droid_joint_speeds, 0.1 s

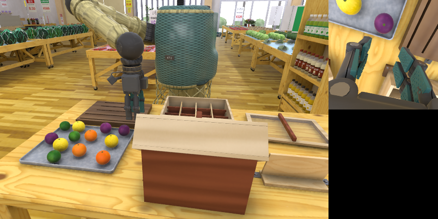R joints 110 11 65 86 113 72 -41, 767 122 102, -1 0 -100, -95 -30 1, 52. Torso joints 559. Base. Camera 1325 508 423, -82 -39 -42, -44 90 0

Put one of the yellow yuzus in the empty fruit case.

[0.02, 0.00, -0.19, -0.37, 0.12, -0.05, 1.13, 0.54, 0.000, 0.000, 0.000, 0.00]
